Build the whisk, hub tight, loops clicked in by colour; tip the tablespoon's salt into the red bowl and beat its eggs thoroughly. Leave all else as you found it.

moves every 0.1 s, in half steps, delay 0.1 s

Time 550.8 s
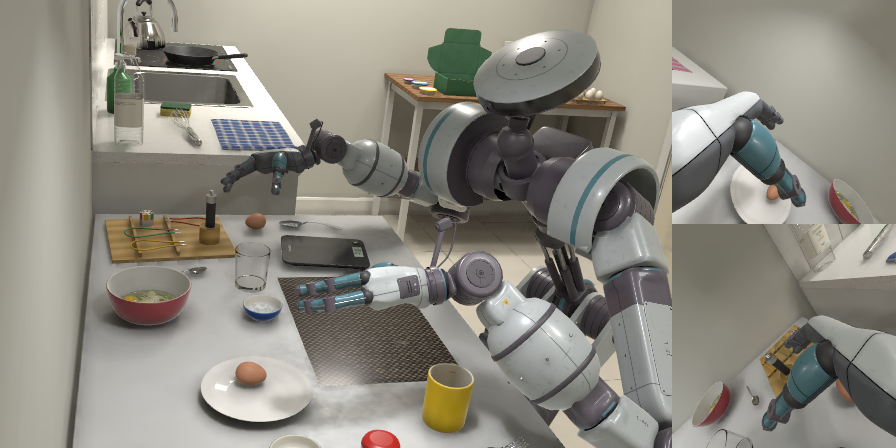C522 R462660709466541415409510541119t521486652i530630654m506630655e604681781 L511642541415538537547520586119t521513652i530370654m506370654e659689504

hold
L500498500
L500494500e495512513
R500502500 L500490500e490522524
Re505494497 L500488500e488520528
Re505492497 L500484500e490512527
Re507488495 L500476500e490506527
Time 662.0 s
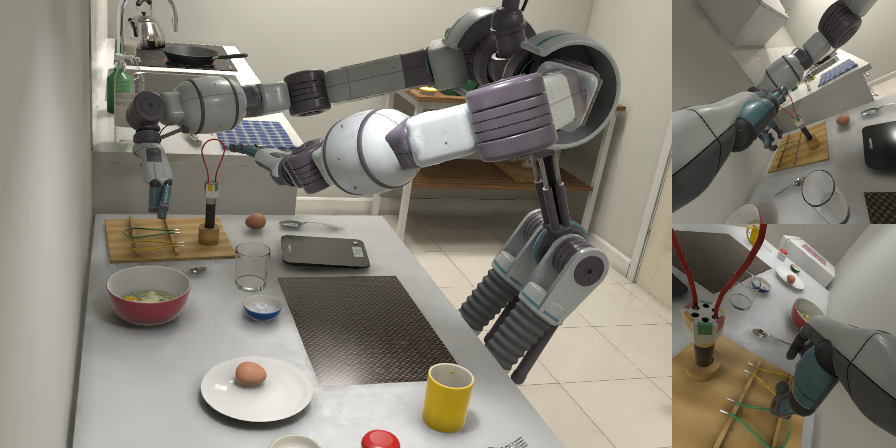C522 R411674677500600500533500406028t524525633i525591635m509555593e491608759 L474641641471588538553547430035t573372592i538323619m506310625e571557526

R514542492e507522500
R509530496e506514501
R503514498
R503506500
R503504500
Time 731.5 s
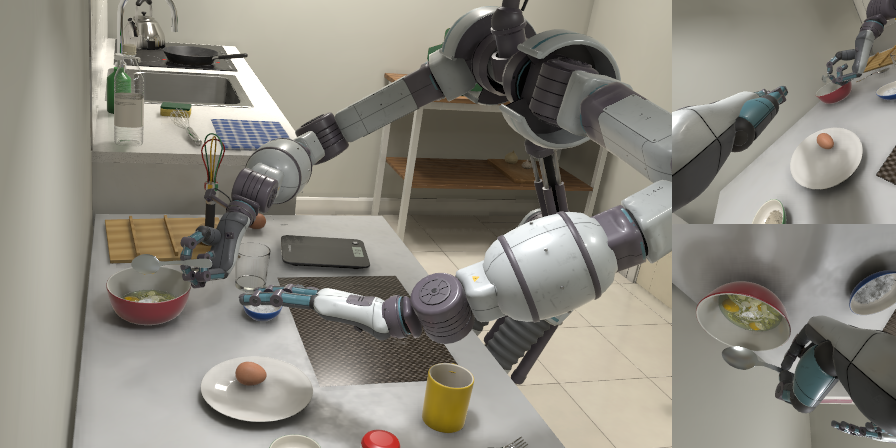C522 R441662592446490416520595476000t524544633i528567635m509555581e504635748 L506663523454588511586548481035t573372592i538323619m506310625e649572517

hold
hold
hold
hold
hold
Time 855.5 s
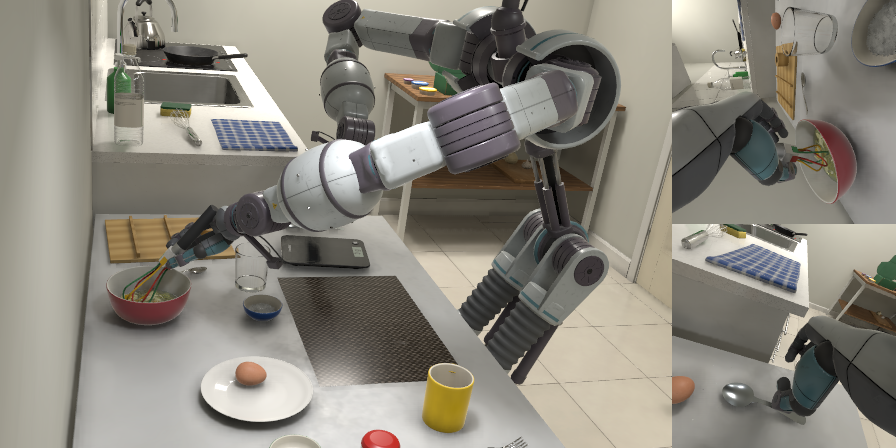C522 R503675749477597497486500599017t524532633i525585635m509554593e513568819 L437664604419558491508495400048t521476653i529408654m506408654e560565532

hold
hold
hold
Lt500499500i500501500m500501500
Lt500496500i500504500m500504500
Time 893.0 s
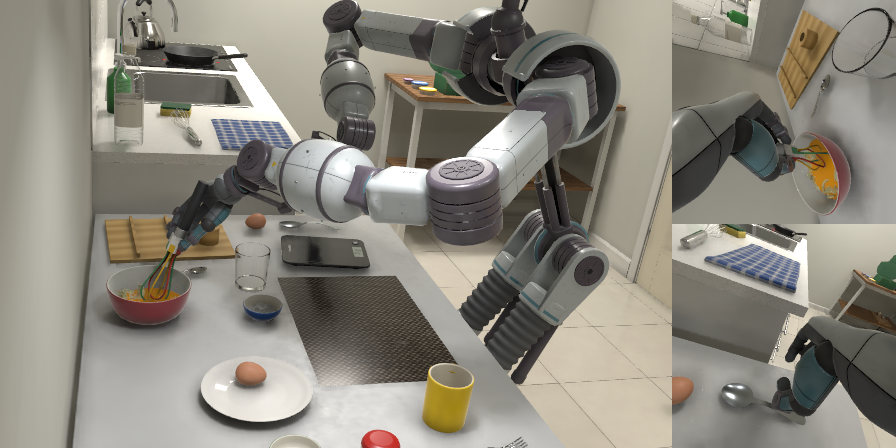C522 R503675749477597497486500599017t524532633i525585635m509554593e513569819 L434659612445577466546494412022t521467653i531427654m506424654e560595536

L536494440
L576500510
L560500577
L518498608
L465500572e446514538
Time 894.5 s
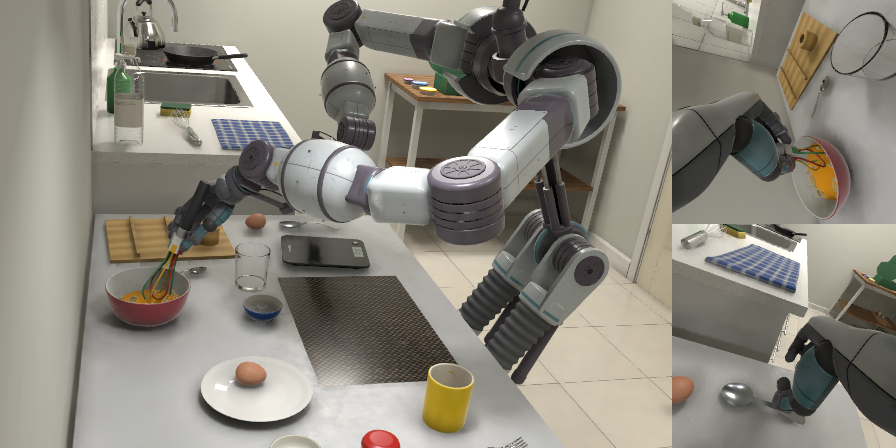C522 R503675749477597497486500599017t524532633i525585635m509554593e513568819 L436658615445577467546495411022t522467653i531426654m506424654e560594536

L519498403
L570498413
L587498467
L546502536e515506494
L482502582
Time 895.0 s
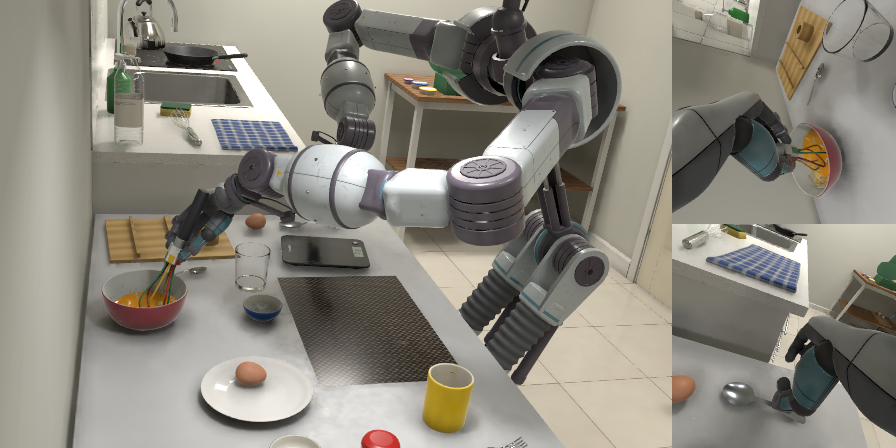C522 R503675748477597497486500599018t524532633i525585635m509554593e513568819 L442658601445577467546496411022t522467653i531426654m506423654e570592530

L422502573t504468489m501515493
L399502528
L442498467
L510498431
L579502439e578486447
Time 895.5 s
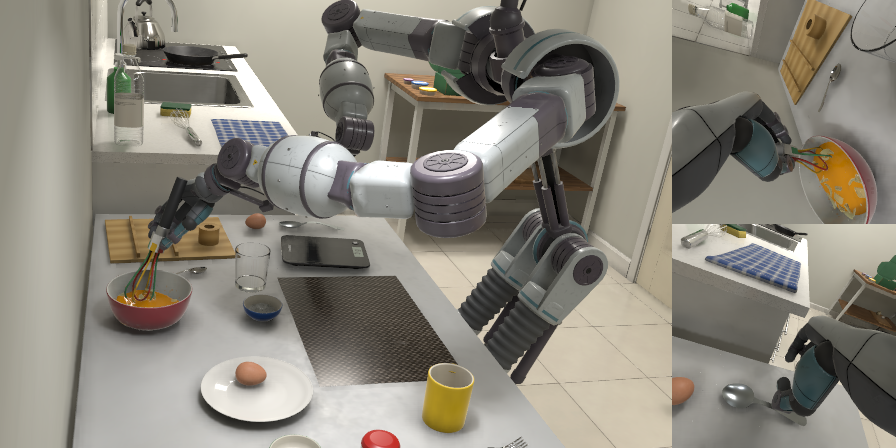C522 R502675749478597497486500599017t524532633i525585635m509554593e513568819 L428658611446577466546494412022t521467653i531426654m507422655e557593538

L610498483e582494449
L573498536e534508483
L506500567e474518519
L427498550e431508542
L391506502e427496545
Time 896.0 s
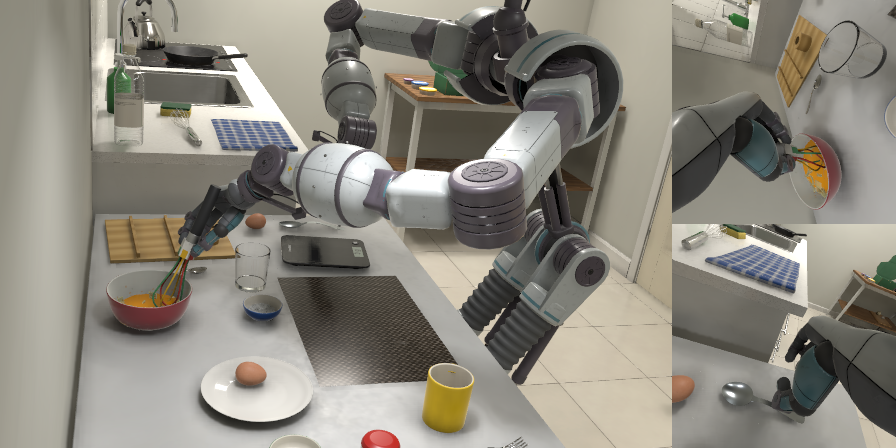C522 R503674749477597497486500599018t524532633i525585635m509554593e513568819 L443658610444576467546495412022t522467653i531426654m507423654e567593532

L417498453e466482517
L483496431e516480484
L559498458e556494462
L600496509e566506462
L581500562
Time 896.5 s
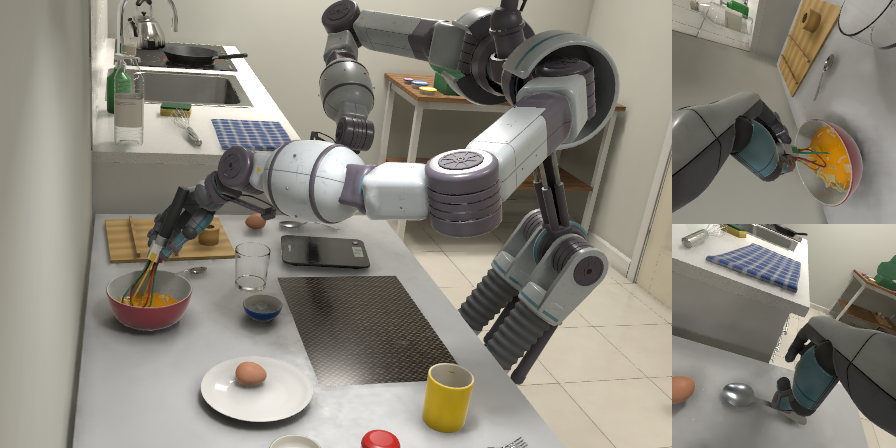C522 R502675749478597497486500599017t524532633i525585635m509554593e513568819 L433658602446577467547495412022t522467653i531426654m507423654e563591533

L528500581
L457500546
L414502493
L428500475
hold
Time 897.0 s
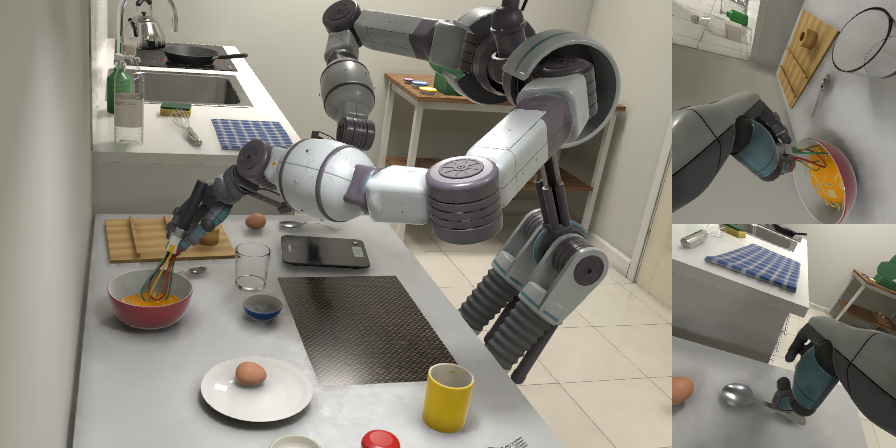C522 R503675749477597497486500599017t524532633i525585635m509554593e513568819 L434659613445577466547494412022t522467653i531426654m507423654e560594536

hold
hold
L500500500
hold
hold
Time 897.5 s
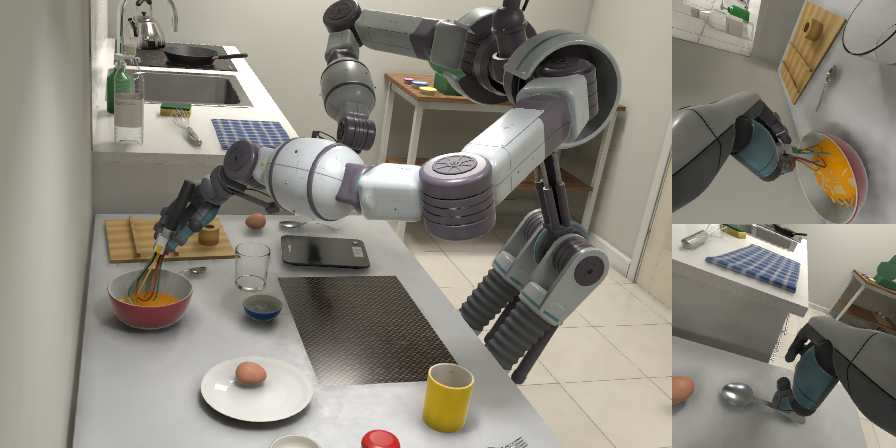C522 R503675749477597497486500599017t524532633i525585635m509554593e513568819 L431658611445577467546495412022t522467653i531426654m507423654e559594537

hold
hold
L503498463
L513498432e535476470
L553498440e560480457
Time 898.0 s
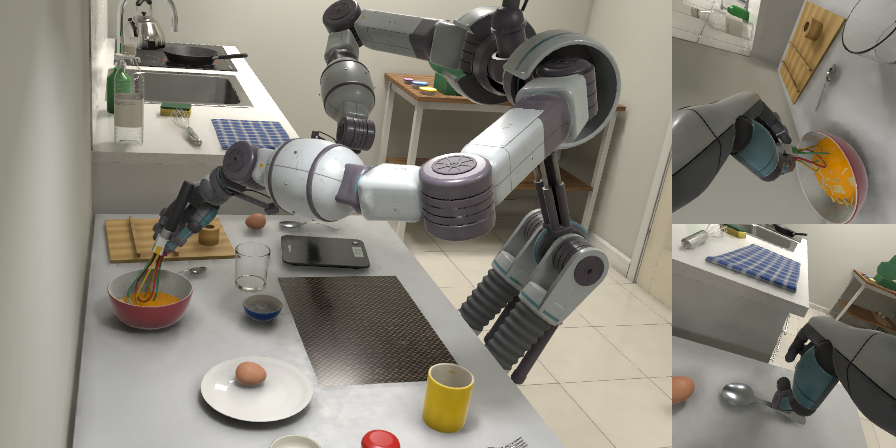C522 R503675749477597497486500599017t524532633i525585635m509554593e513568819 L431658609445577467546495411022t522467653i531426654m507423654e560593536

L589500490e565496461
L565500557
L505498600
L430500577
L393504512
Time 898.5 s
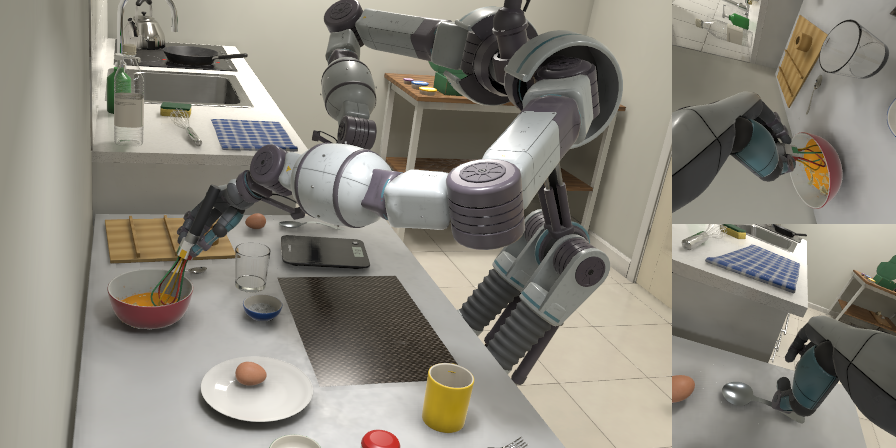C522 R503674749477597497486500599018t524532633i525585635m509554593e513568819 L443658611444576467546496411022t523467653i531426654m507423654e566594532

L425500433e480472507
L492496393e537466466
L568494420e578480447
L608500489e578502454
L572498566
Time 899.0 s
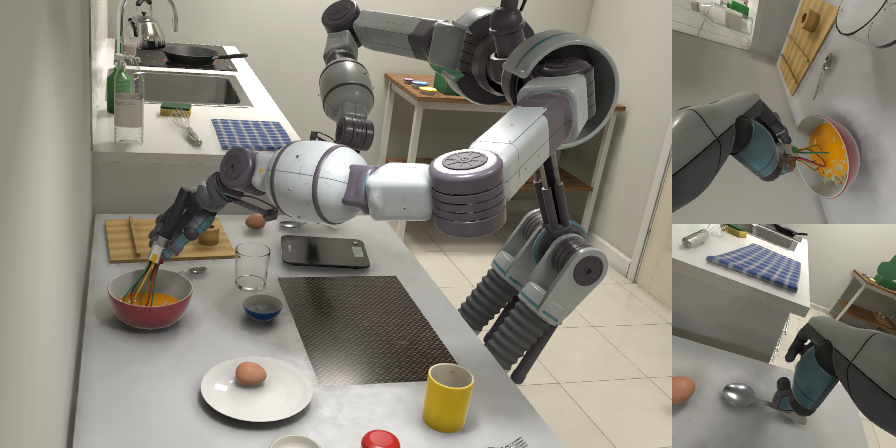C522 R503675749478597497486500599018t524532633i525585635m509554593e513568819 L434659600446577467547495412022t522467653i531426654m507423654e565591532

L505502607
L430502577t504468489i498515495
L394502510
L428498431e480472507
L495496393e537464466
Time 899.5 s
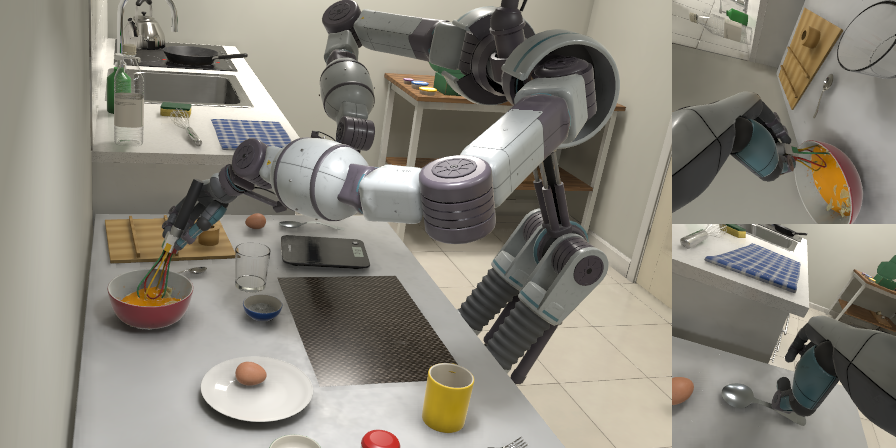C522 R502675750478597497486500599017t524532633i525585635m509554593e513568819 L432659614445577466546494412022t523467653i530425654m507423654e558595538

L568498420
L606500490
L570498568
L505500607
L431502579e420512553
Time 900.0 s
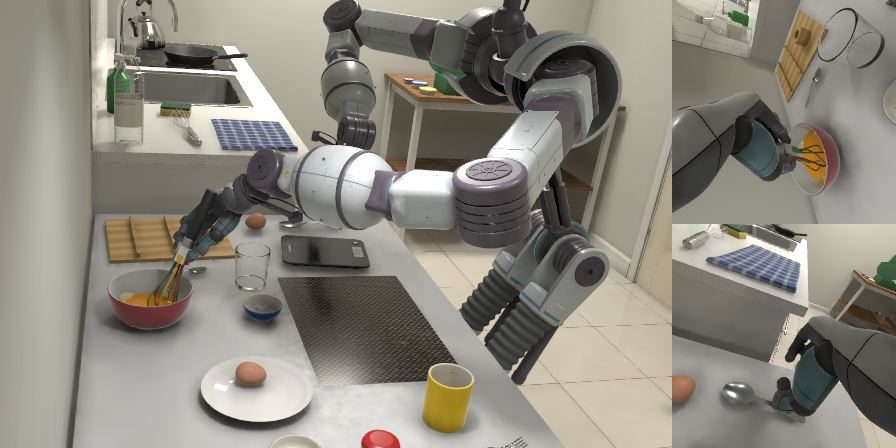C522 R503674748477597497486500599018t524532633i525585635m509554593e513568819 L444658605445576467547495412022t523466653i530425654m507423654e570593530

L395502511
L428500434
L495498393
L568498417
L604498487t501469489m500515492e577498453
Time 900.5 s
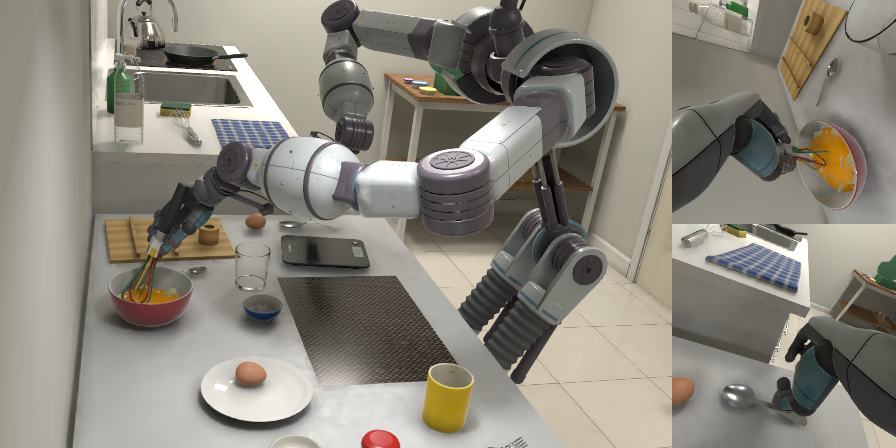C522 R502675749478597497486500599017t524532633i525585635m509554593e513568819 L430659604446577466547494412022t524467653i530425655m507424654e561591535

L572500566e520514490
L505500607
L431498579
L396504513
L428500434
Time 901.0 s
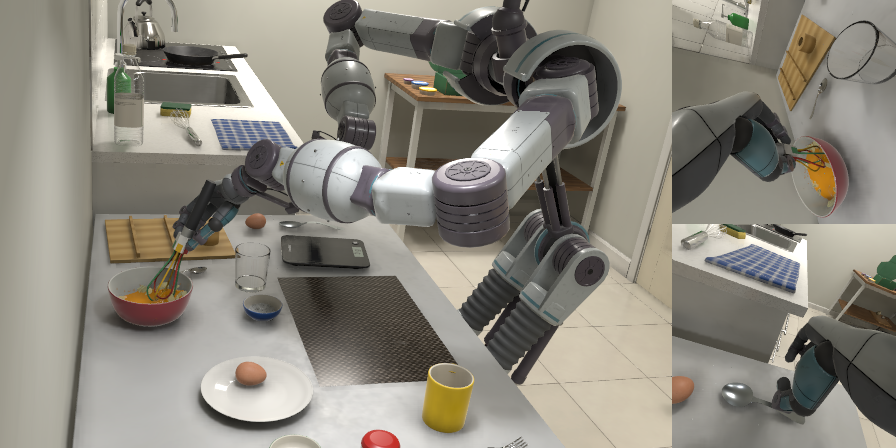C522 R503675749477597497486500599018t524532633i525585635m509554593e513568819 L438658615445576466546495412022t522467653i529426654m506424654e561595535

L493496394e538468468
L569496421e578478447
L606494490e578496454
L575502567
L504500605
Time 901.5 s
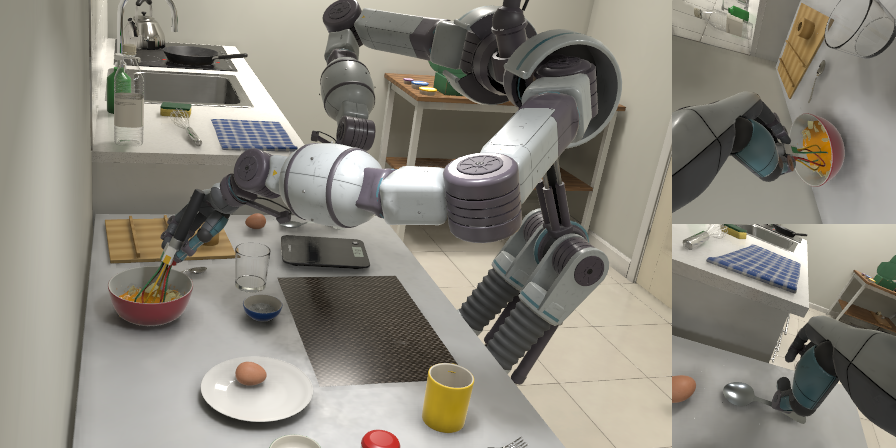C522 R503675748477597497486500599018t524532633i525585635m509554593e513568819 L441658601445577467546495412022t523467653i529426654m506424654e569591530

L430502577
L393502512
L427498432e479472505
L495496393t501468489
L569498418
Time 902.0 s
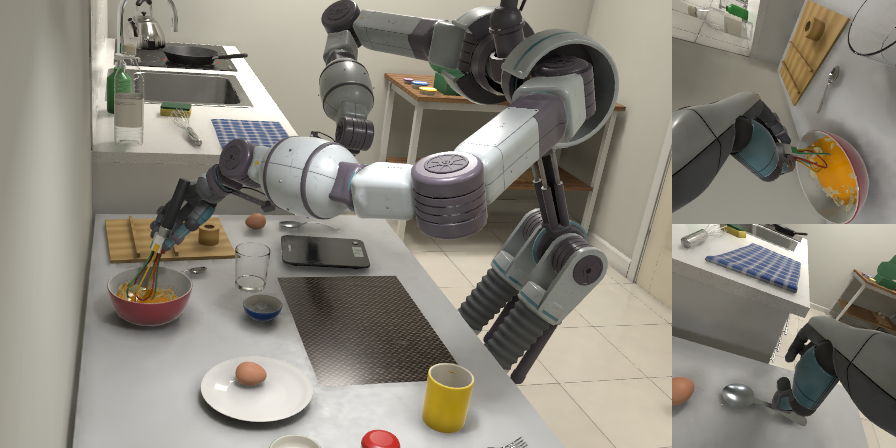C522 R502675749478597497486500599017t524532633i525585635m509554593e513568819 L428659611446577467546494412022t522466653i529425654m506423654e557593538

L606496490
L572500566
L507500606e458524530
L441502572
L410500508
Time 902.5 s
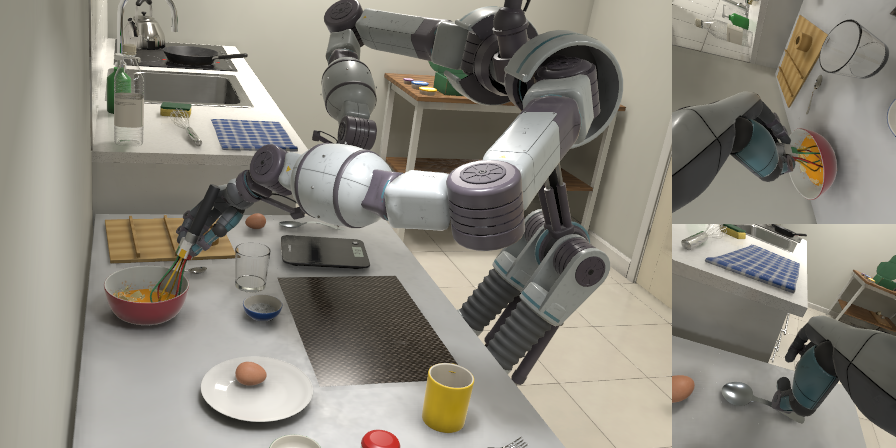C522 R503675749477597497486500599018t524532633i525585635m509554593e513568819 L443658611445577467546495411022t522467653i529426654m506423654e566594532

L435500475
L477498485
hold
hold
hold
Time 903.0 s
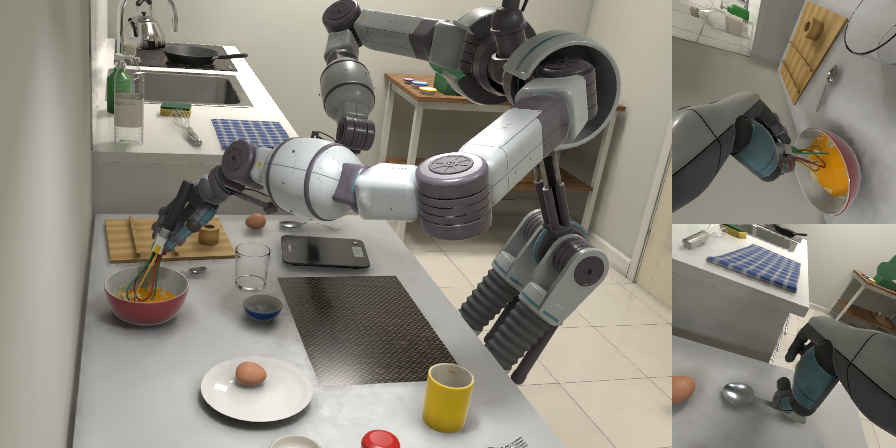C522 R503675749477597497486500599018t524532633i525585635m509554593e513568819 L430658611445577467546495412022t522466653i529426654m506423654e558594537

hold
hold
hold
L502498499
L503500490t501469489
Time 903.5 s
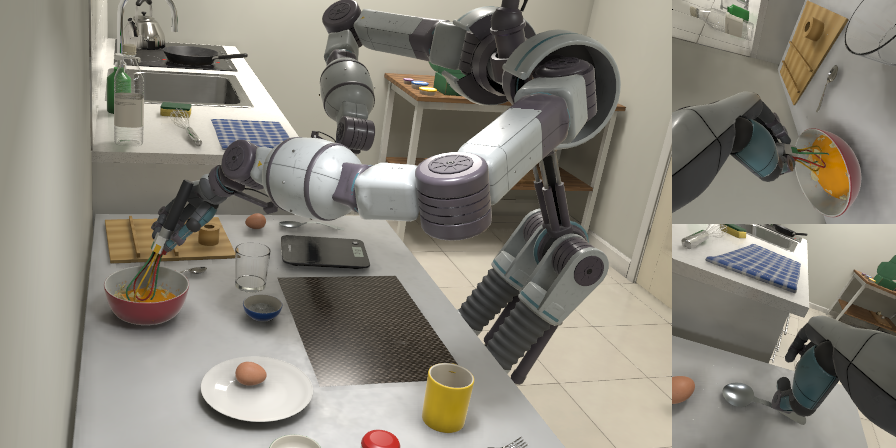C522 R503675749477597497486500599018t524532633i525585635m509554593e513568819 L430658612445577467546495412022t522466653i529426654m506423654e558594538

L513500453
L529500423
L553498437e561480459
L562498487
L530498560
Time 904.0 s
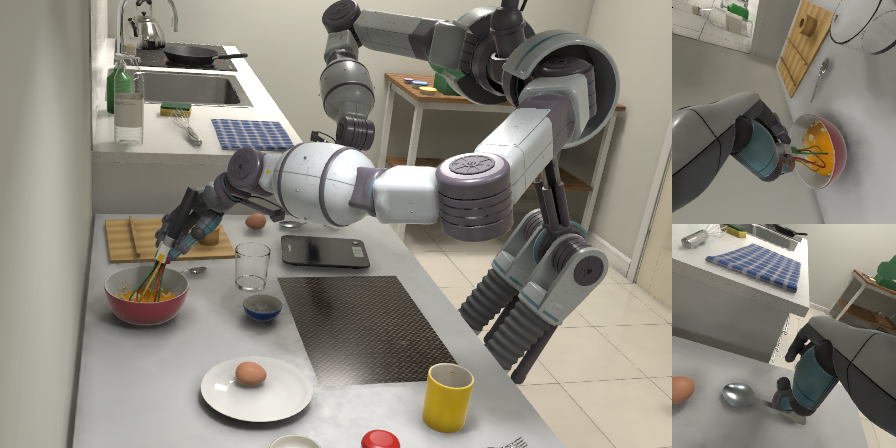C522 R503675749477597497486500599017t524532633i525585635m509554593e513568819 L436659601445577467546495412022t522466653i529426654m506423654e567591531

L486502604
L440502585
L427500522
L466498443e500478493
L523496402e555468456
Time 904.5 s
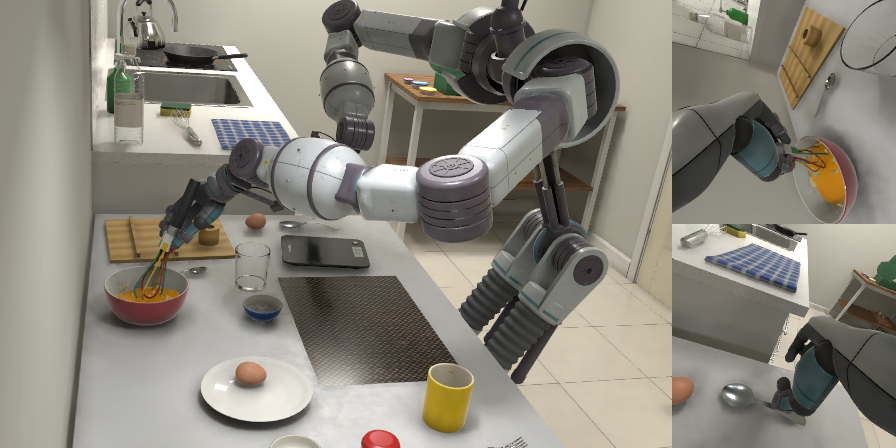C522 R502675750478597497486500599017t524532633i525585635m509554593e513568819 L431659615446577466546494412022t521466653i529426654m506423654e557595538

L574496418
L586496476
L540502545
L475502582
L415502570e412510556
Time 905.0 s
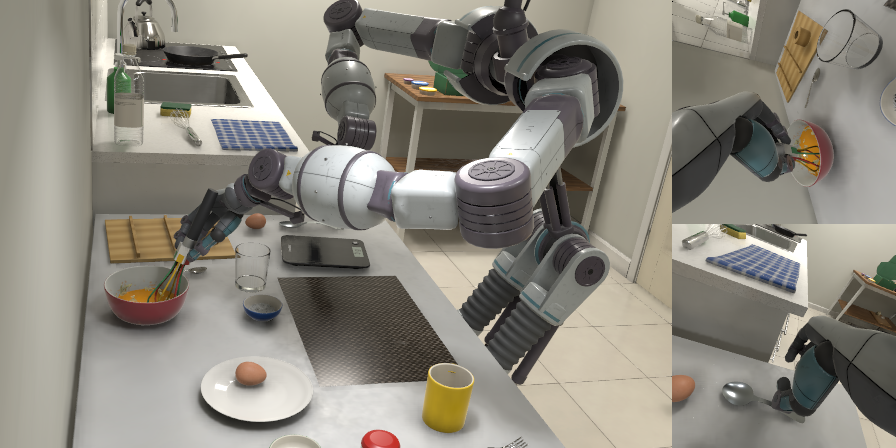C522 R503674749477597497486500599018t524532633i525585635m509554593e513568819 L444658604445576467546496412022t521467653i529426654m506423654e570592530

L399502521
L446496462
L519498430
L587496443
L609498488
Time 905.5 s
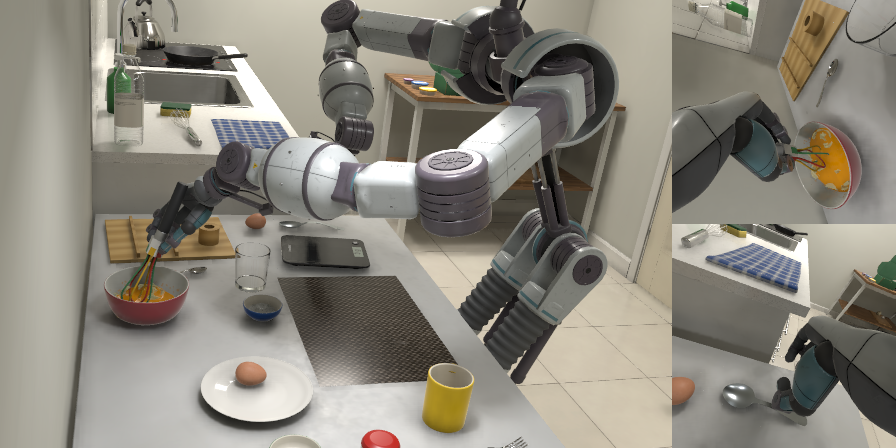C522 R502675749478597497486500599017t524532633i525585635m509554593e513568819 L430659606446577466547494412022t521466653i529426654m506423654e560592536

L568502540e527508486
L497502564
L424504545
L390502497
L424498449
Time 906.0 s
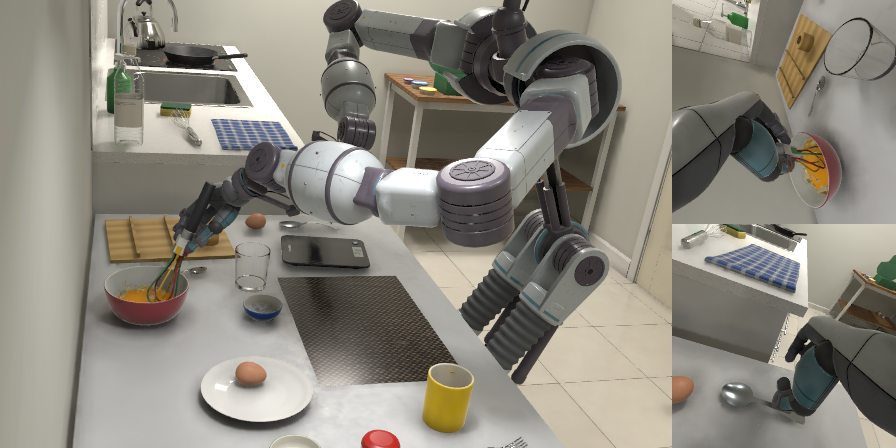C522 R503675749477597497486500599017t524532633i525585635m509554593e513568819 L438659612445576467546495412022t521467653i529426654m506423654e563594534

L490498431
L565496463e556490462
L602496516e562502463
L579498566
L521502578
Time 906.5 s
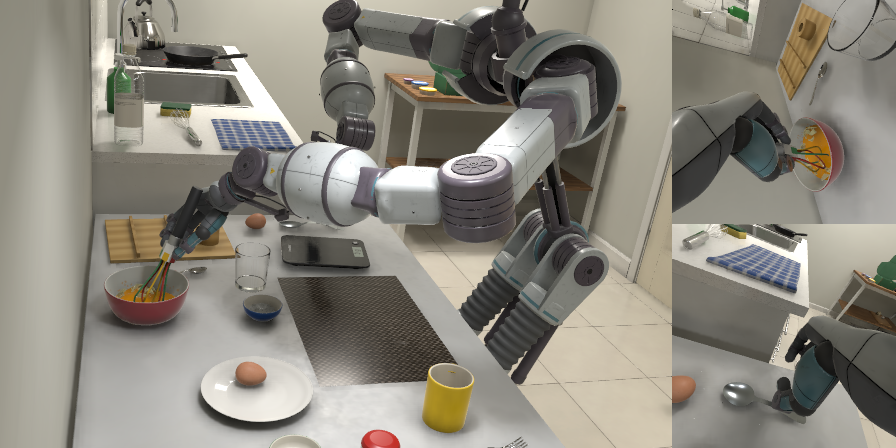C522 R503675749477597497486500599018t524532633i525585635m509554593e513568819 L439658604445577467546495412022t521466653i529426654m506423654e567592531

L449502542
L412504480
L430500422
L480496406e523468477
L542496448
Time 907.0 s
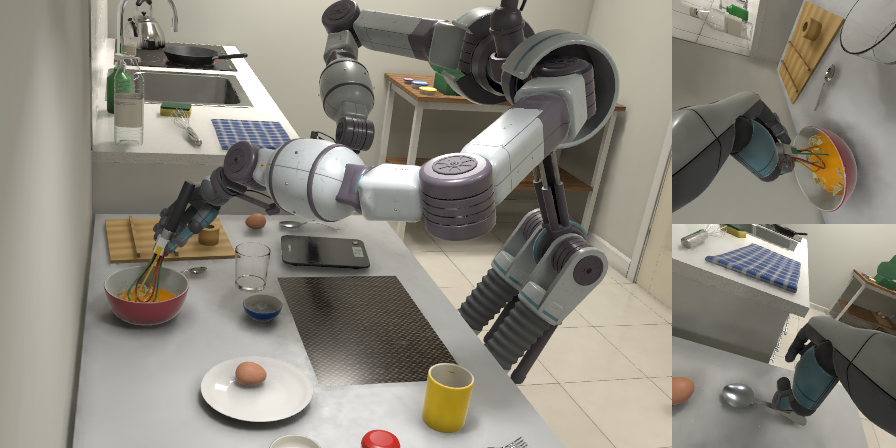C522 R502675749478597497486500599017t524532633i525585635m509554593e513568819 L430659608446577466546494412022t521466653i529426654m506423654e560593536

L574496518
L558502584
L511500605
L461502565
L435502492e460488524
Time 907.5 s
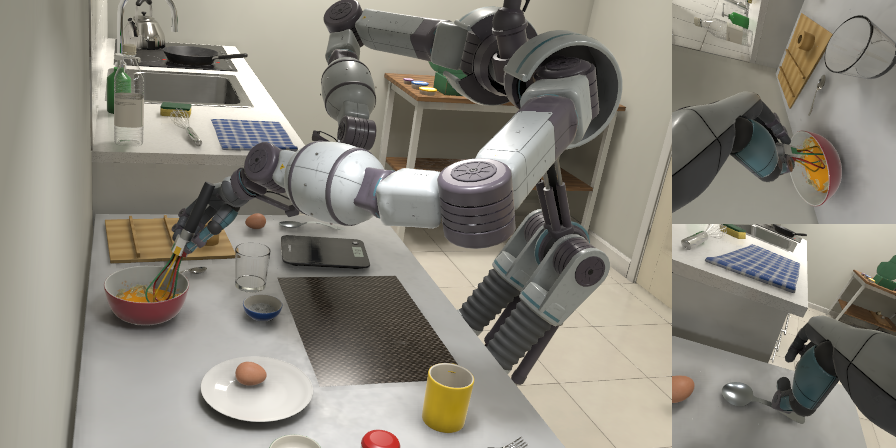C522 R503675749477597497486500599018t524532633i525585635m509554593e513568819 L440658613445576467546495411022t521467653i529426654m506423654e564595534

L457498420e505468489
L501496388e546466462
L549500421
L563496492
L534498572
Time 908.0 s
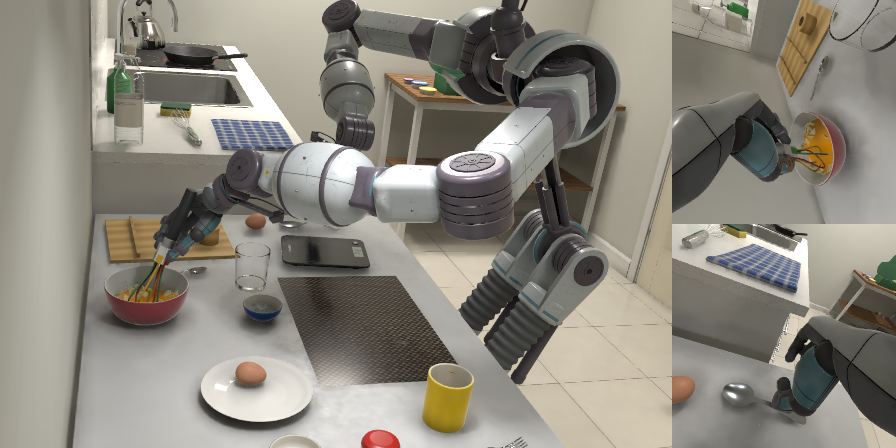C522 R503675749477597497486500599018t524532633i525585635m509554593e513568819 L436658599445577467547495412022t521467653i529426654m506423654e567590531

L488500607
L449502573e435514544
L440500516e452494529
L461496486
hold
